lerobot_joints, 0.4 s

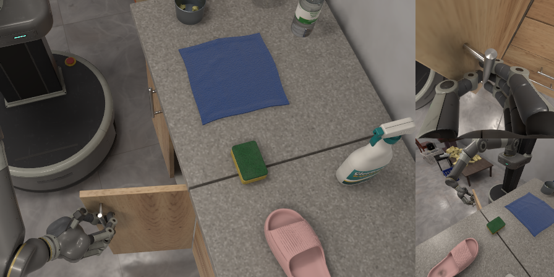R joints -3 74 -6 55 19 98 -76, 693 186 203, -30 68 -67, 91 41 1, 2, tips 0 -13 174, 30 -3 173, 0 12 178, -30 9 178. Torso joints 643. Camera 1066 277 1410, -40 19 -90, 31 95 6
{"j1.pos": -2.8, "j2.pos": 73.6, "j3.pos": -6.3, "j4.pos": 54.8, "j5.pos": 19.4, "j6.pos": 98.1, "j7.pos": -75.7, "grip.pos": 1, "thumb_x.pos": 0.0, "thumb_y.pos": -12.8, "thumb_z.pos": 173.9, "index_x.pos": 30.3, "index_y.pos": -2.8, "index_z.pos": 172.7, "middle_x.pos": 0.0, "middle_y.pos": 12.1, "middle_z.pos": 177.9, "ring_x.pos": -30.3, "ring_y.pos": 9.5, "ring_z.pos": 178.4, "t1.pos": 642.8}

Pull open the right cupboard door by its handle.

{"j1.pos": -2.5, "j2.pos": 75.3, "j3.pos": -6.4, "j4.pos": 51.3, "j5.pos": 18.5, "j6.pos": 100.0, "j7.pos": -74.7, "grip.pos": 0, "thumb_x.pos": 0.0, "thumb_y.pos": -7.6, "thumb_z.pos": 172.2, "index_x.pos": 30.3, "index_y.pos": -3.0, "index_z.pos": 172.7, "middle_x.pos": 0.0, "middle_y.pos": 8.1, "middle_z.pos": 175.9, "ring_x.pos": -30.3, "ring_y.pos": 3.5, "ring_z.pos": 176.5, "t1.pos": 642.8}
